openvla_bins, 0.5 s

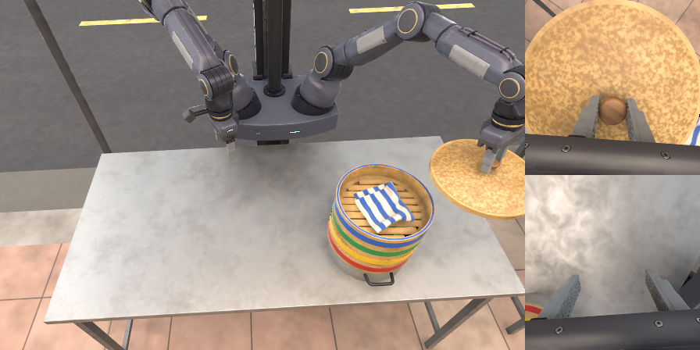R -110 -86 1045, 2 66 75, -46 -66 59, 80. L 580 -26 887, 12 76 63, -84 42 -34, 31. Base. Camera 1796, -2 -65 -76

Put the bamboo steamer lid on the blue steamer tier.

128 128 128 128 128 128 186 58 132 129 128 128 128 0 128 128 128
